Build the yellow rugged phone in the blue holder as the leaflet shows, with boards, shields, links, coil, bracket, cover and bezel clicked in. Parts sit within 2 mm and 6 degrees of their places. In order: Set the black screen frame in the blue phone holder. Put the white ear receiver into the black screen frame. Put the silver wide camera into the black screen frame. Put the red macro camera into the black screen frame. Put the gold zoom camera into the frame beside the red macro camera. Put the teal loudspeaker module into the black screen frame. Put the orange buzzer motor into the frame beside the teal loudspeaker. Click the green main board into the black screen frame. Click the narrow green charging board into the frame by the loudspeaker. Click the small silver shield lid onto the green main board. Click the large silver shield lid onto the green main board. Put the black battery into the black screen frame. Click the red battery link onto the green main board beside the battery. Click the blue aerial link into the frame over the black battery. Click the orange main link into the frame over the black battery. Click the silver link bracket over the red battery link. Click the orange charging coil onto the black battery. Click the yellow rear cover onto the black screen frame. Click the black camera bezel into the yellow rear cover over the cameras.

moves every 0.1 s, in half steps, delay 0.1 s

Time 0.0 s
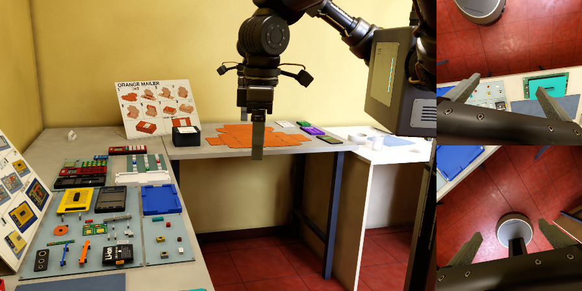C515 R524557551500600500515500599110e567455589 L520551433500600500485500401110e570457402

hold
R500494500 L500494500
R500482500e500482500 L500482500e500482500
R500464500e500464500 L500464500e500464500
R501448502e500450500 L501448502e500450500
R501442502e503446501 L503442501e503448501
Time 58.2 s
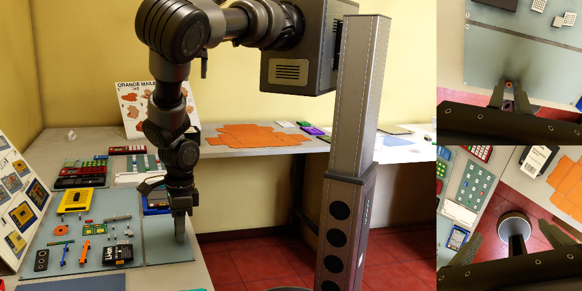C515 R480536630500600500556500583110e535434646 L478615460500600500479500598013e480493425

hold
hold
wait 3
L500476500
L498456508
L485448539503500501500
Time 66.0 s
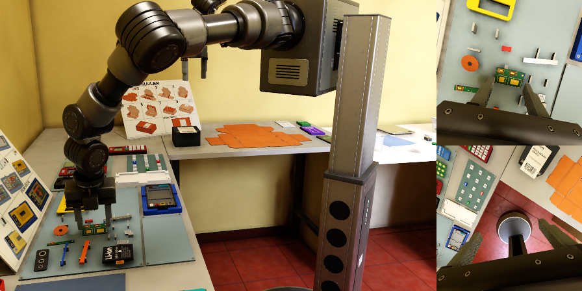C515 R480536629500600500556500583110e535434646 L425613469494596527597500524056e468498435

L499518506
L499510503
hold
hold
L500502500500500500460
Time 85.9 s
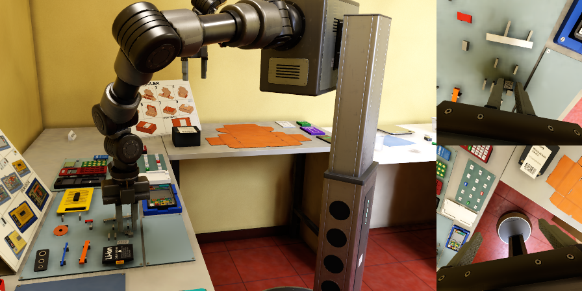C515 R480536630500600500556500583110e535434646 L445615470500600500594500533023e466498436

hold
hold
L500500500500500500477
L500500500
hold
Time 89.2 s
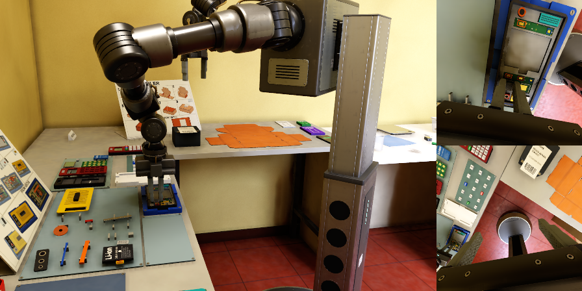C515 R480536630500600500556500583110e535434646 L457613512500600500598500521015e448506464

hold
hold
hold
L501496502
L502494499
L502492496
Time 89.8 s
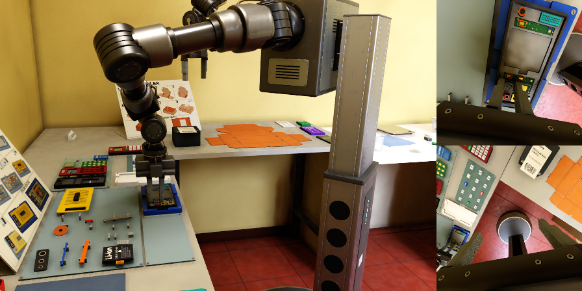C515 R480536630500600500556500583110e535434646 L457613512500600500598500521020e448506464

L503494493
L501496494
hold
hold
L500500500500500500480
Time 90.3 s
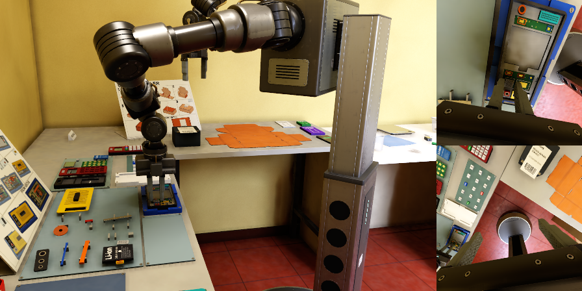C515 R480536629500600500556500583110e535434646 L457612511500600500598500521020e448505462

hold
hold
hold
hold
L501504502
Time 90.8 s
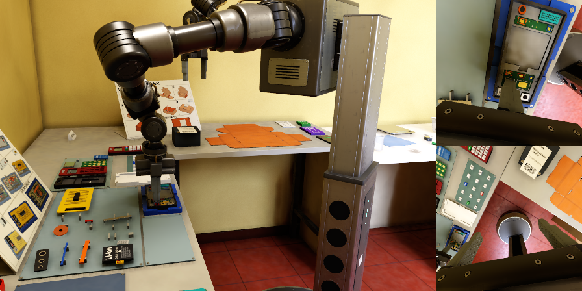C515 R480536629500600500556500583110e535434646 L457612511500600500598500521000e448505462

L501510502
L500514500
L500514500
L500518500
L500522500
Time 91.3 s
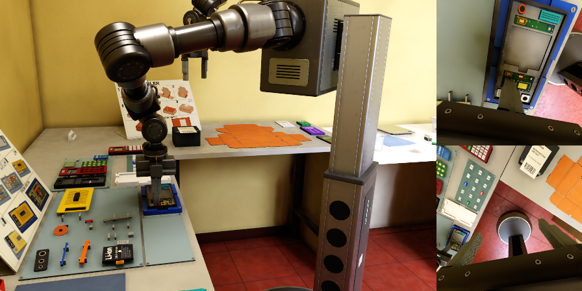C515 R480536630500600500556500583110e535434646 L457613511500600500598500521000e448506463

hold
L499522498
hold
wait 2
L499498498
L497476492500500500533
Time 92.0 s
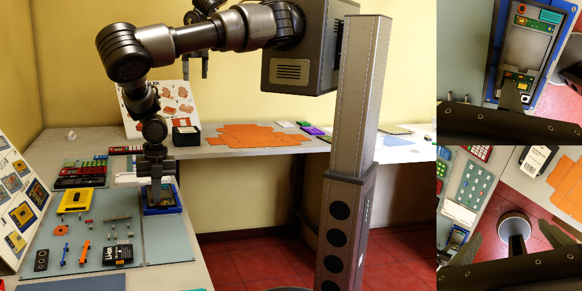C515 R480536630500600500556500583110e535434646 L457613511500600500598500521000e448506463

L491460462
L485458428500502500500
L479472395500504500500
L475488379
L471500369500504500500
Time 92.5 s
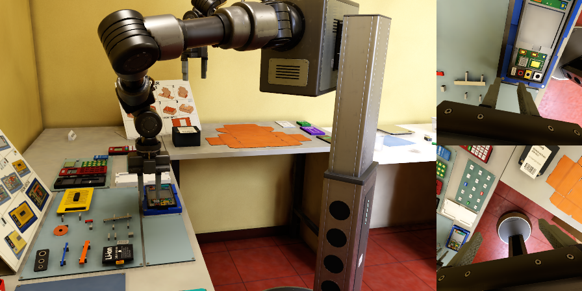C515 R480536630500600500556500583110e535434646 L453606493500600500598500519033e458499445

L467502370500504500500
L470500371500506500500
L471500377
L477506392500504500500
L480514414
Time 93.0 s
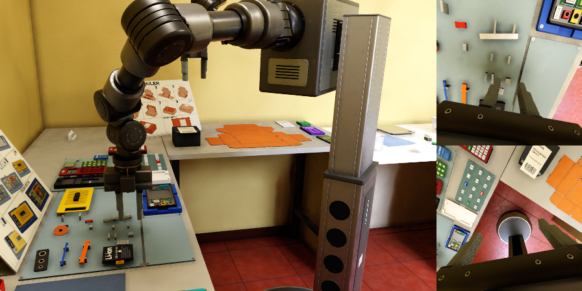C515 R480536630500600500556500583110e535434646 L446606463500600500599500516033e474494429

L488526450
L494532480
L499524498
hold
hold
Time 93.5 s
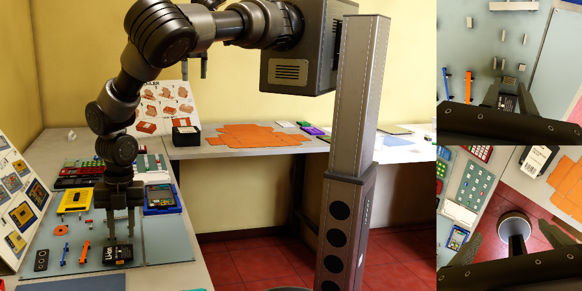C515 R480536630500600500556500583110e535434646 L444612456500600500599500515033e474495429

hold
hold
L500512500
L500522500
L501524502500502500500
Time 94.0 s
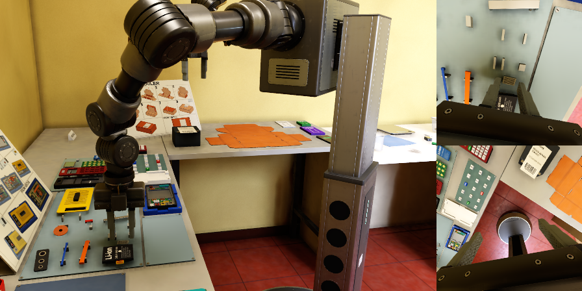C515 R480536629500600500556500583110e535434646 L445614456500600500599500515033e473495430

L501516502
hold
hold
L500500500
L498500501500500500467
hold
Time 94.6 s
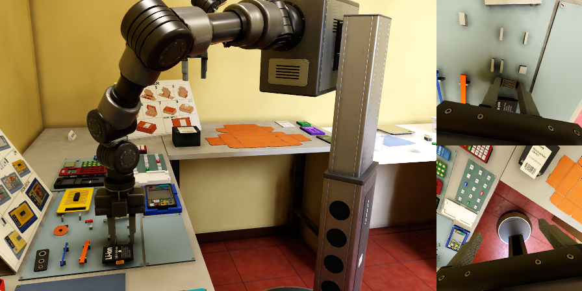C515 R480536629500600500556500583110e535434646 L445616456500600500599500514033e472496431

hold
hold
hold
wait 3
L503476501
L505454507
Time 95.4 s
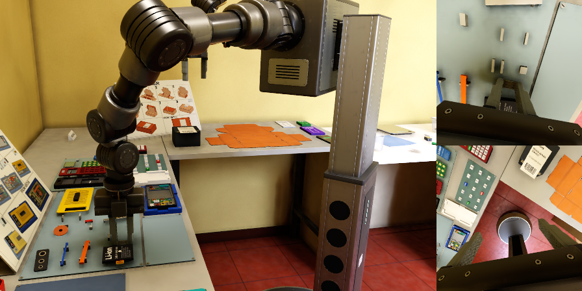C515 R480536630500600500556500583110e535434646 L445616456500600500599500514025e472496430

L513444537500498500500
L526456574500496500500
L536474606
L540490623500496500500e446516549
L543500630500496500500
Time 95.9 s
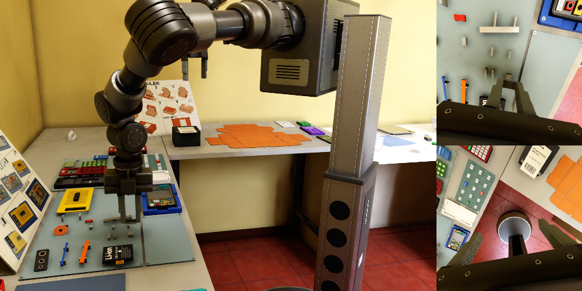C515 R480536629500600500556500583110e535434646 L450606471500600500599500516025e470495432

L545500629500496500500
L548502627499496498500
L546500628500496500500
L539504614500496500500
L532510592e449526595
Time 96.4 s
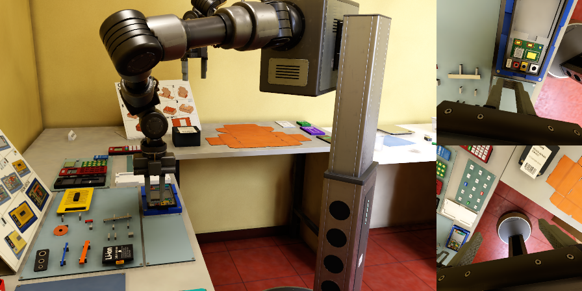C515 R480536629500600500556500583110e535434646 L460606502499600500598501520025e452503455

L518524555e469522567
L509530523502498499500
L502524503
L502510499
hold
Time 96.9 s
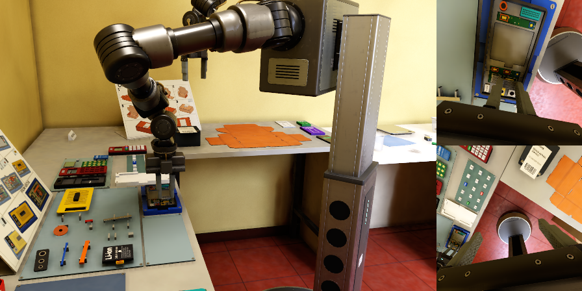C515 R480536629500600500556500583110e535434646 L464611512500600500598500521025e448507464

hold
hold
hold
L500504500
L501506502
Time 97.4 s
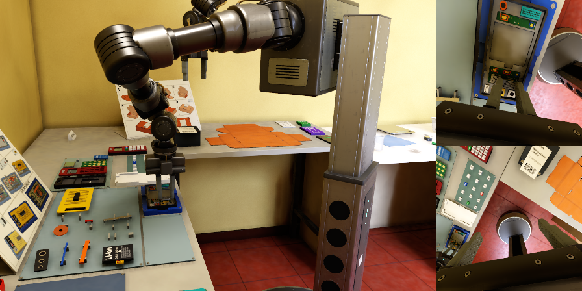C515 R480536630500600500556500583110e535434646 L464611512500600500598500521025e448507464

L501508502
hold
L500504500
L500502500498500501510
L502502499500500500505
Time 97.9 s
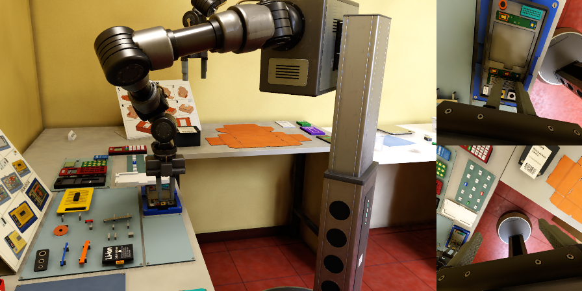C515 R480536630500600500556500583110e535434646 L464613513500600500598500521025e448508464

L502500499500500500500
hold
hold
L501496502
L501492502500500500470
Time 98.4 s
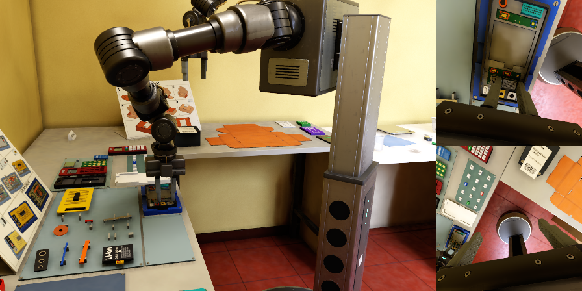C515 R480536630500600500556500583110e535434646 L464613512500600500598500521030e448508464

hold
hold
hold
hold
L500504500
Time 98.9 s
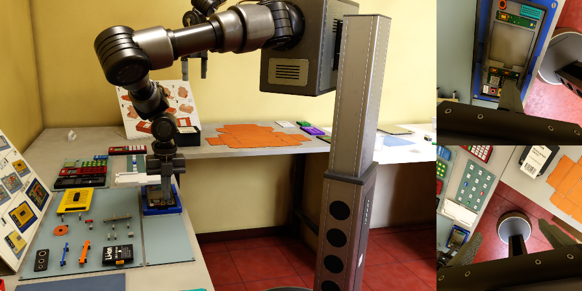C515 R480536630500600500556500583110e535434646 L464612513500600500598500521000e448507464

L500510500
L500514500
L500514500
L500518500
L500522500
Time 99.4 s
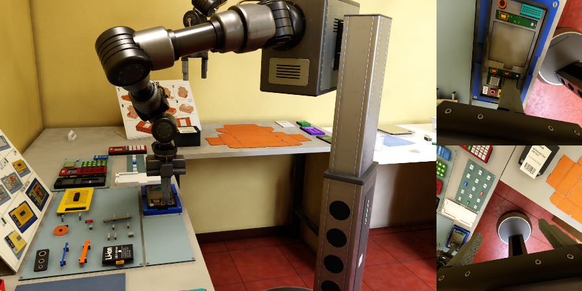C515 R480536630500600500556500583110e535434646 L464613513499600500598501521000e448508464

hold
L500522500
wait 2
L499498498
L497476492499494498540
L487460460500474500540
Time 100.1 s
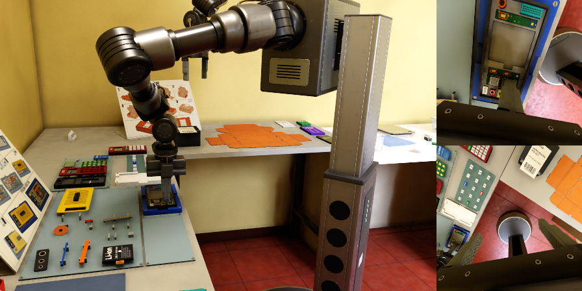C515 R480536630500600500556500583110e535434646 L464613513500600500598500521000e448507464

L478458425500452500540
L472472391500432500540
L464488377500424500538
L459500366500418500500
L456502368500418500500
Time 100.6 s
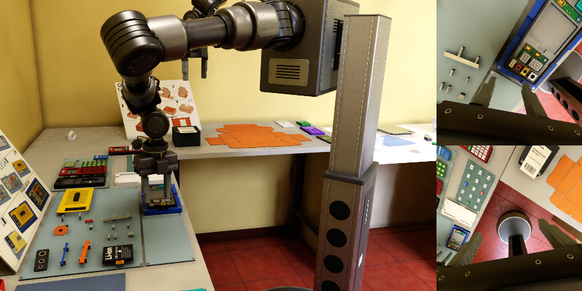C515 R480536629500600500556500583110e535434646 L458606491500600499577500564065e462498440

L457500367500416500500
L461498369501416502500
L461498369499418503500
L460500370498418501500
L460502382500426500500
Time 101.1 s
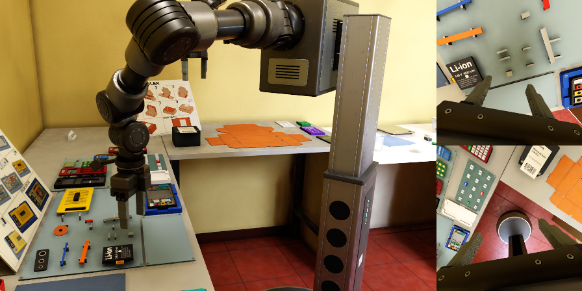C515 R480536630500600500556500583110e535434646 L448606458500600500516500599067e478492426

L467506402500436500500
L481516433498458501500
L491524465498478501500
L498520489
hold
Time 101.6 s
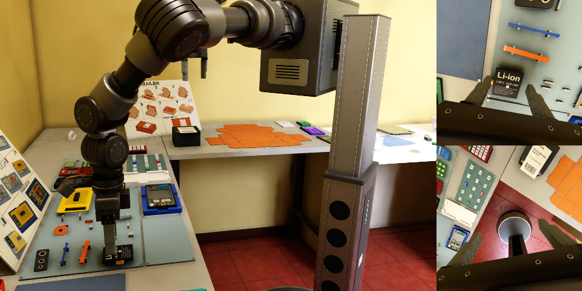C515 R480536629500600500556500583110e535434646 L442609440500600500477500597067e479492425

L501502502500500500500
hold
hold
L501510502
L499518503
L499520503
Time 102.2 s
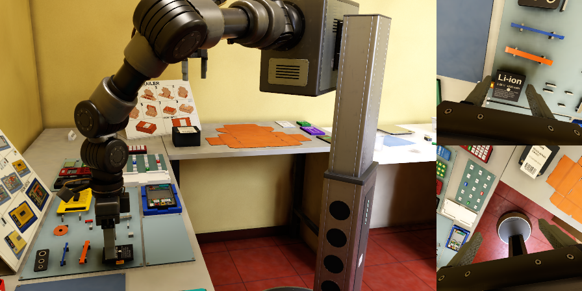C515 R480536629500600500556500583110e535434646 L442611440500600500477500597067e477493426

L500514500
hold
hold
hold
L501498502500500500460
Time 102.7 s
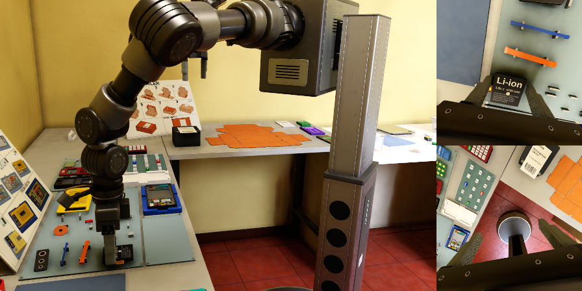C515 R480536629500600500556500583110e535434646 L442614440500600500477500597067e476494427

L500500500500500500460
L500500500500500500460
L500500500500500500460
L500500500500500500490
L500500500500500500490
L500500500500500500490
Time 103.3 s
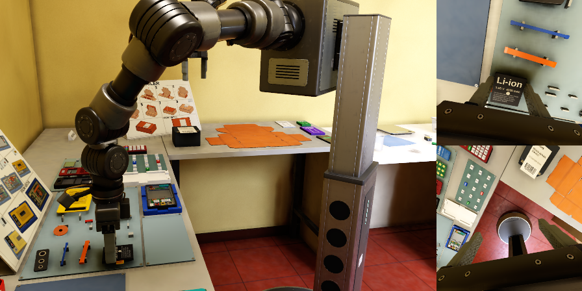C515 R480536630500600500556500583110e535434646 L442613440500600500477500597059e476494427

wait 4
L502478506
L504458517
L507454553
L514470592499502498500
L516486622
L517496634
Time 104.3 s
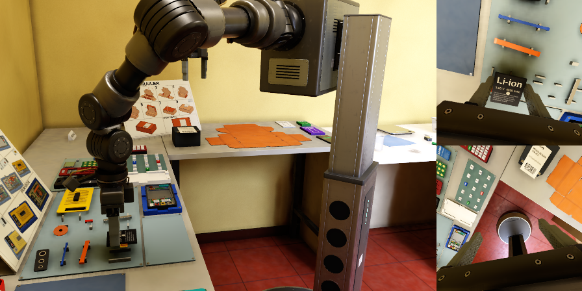C515 R480536629500600500556500583110e535434646 L444606452500600500478500597059e476493427

L518500636499500498500
L521500633
L520500636501500497500e428528576
L521500633e428526583
L518498636499502498500e427530596
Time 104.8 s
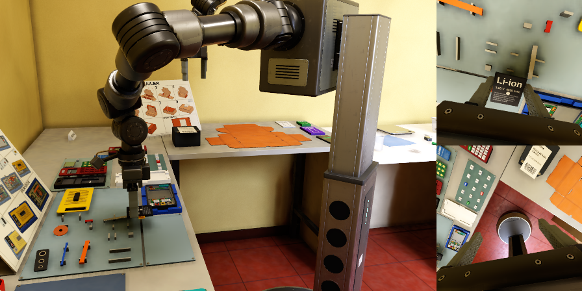C515 R480536629500600500556500583110e535434646 L448606485501600499478501597059e461499442

L519500635e433536604
L520500636e435532614
L520500632499500498500
L517504614
L514512592501500497500
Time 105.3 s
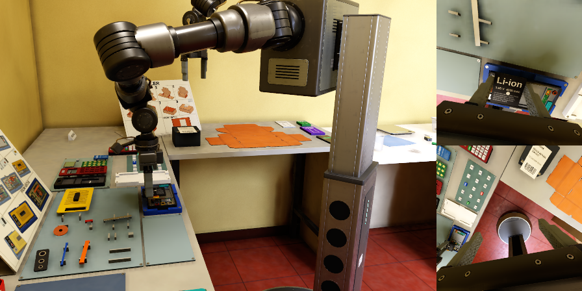C515 R480536630500600500556500583110e535434646 L452606517502600498479503598059e446507469

L510524556
L504530524
L502524503
hold
hold
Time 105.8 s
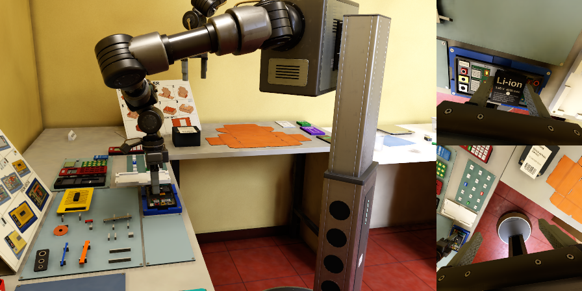C515 R480536629500600500556500583110e535434646 L454611527503600498478502598059e444511477

hold
hold
L500502500
L500504500
L500504500
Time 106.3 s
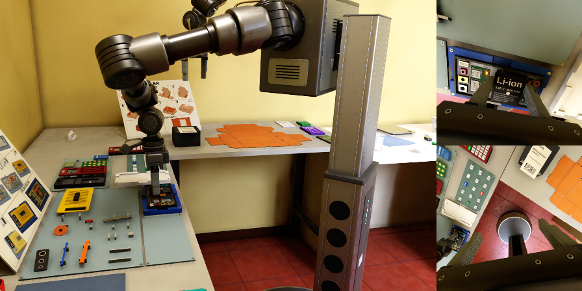C515 R480536630500600500556500583110e535434646 L454612528503600498478502598059e444512477

L501504502
L501504502
L500504500
L497502502
L495502503
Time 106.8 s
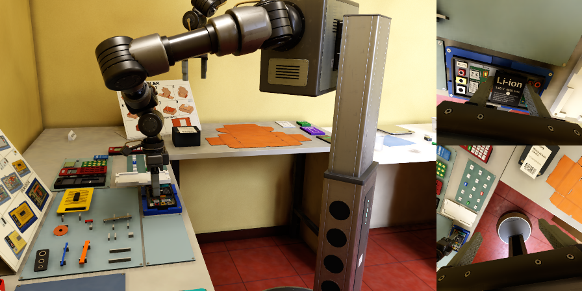C515 R480536630500600500556500583110e535434646 L454613528503600498478502598059e444512477

L495502503
L496502501499500503500
L498504501502502506500
L503504501505500507510
L503502501503500505505
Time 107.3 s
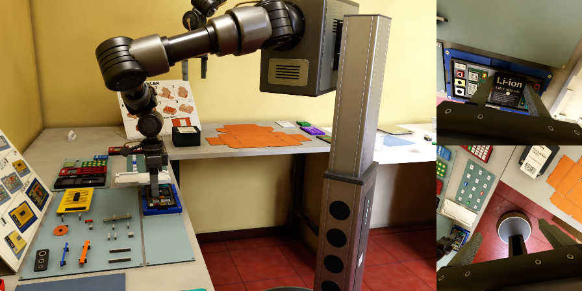C515 R480536629500600500556500583110e535434646 L453614528501600499479502598059e445513477

hold
hold
hold
L500494500
L500486500
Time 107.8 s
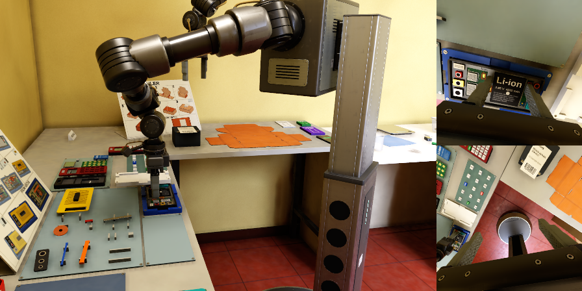C515 R480536630500600500556500583110e535434646 L453614528499600500479500598064e445513476

L500478500
L500478500
L500484500
hold
hold
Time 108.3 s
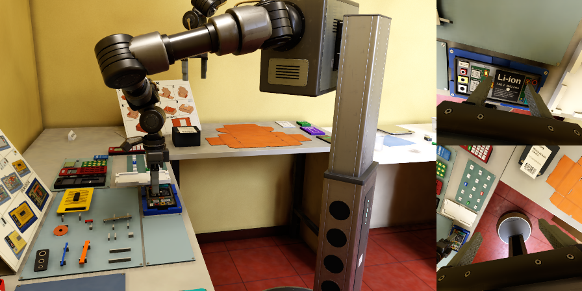C515 R480536630500600500556500583110e535434646 L453610528500600500479500598064e444511476

hold
L494486492500500500460
L484474480500498500460
L460476455500496500460
L440490430500494500500e518470434
L425500411500494500475
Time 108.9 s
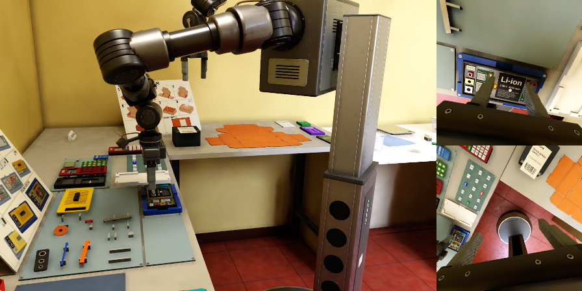C515 R480536630500600500556500583110e535434646 L448606522500600500477500597041e446506468

L417500404502494499500
L416500402500492500500
L417498404500492500500
L420498407500492500500
L419500410500494500500
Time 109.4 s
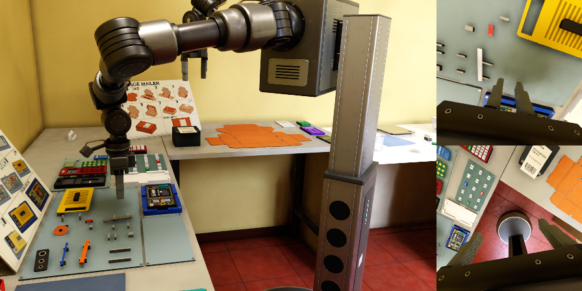C515 R480536629500600500556500583110e535434646 L429606499500600500471500596023e453502454

L433508423498494501500
L448516438
L473526468e497506507
L489532488e493508515
L498522501
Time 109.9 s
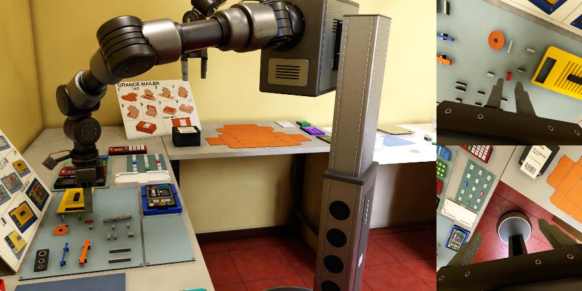C515 R480536629500600500556500583110e535434646 L416610484500600500468500595023e453503454

hold
hold
L502500499
hold
L500506500500498500494
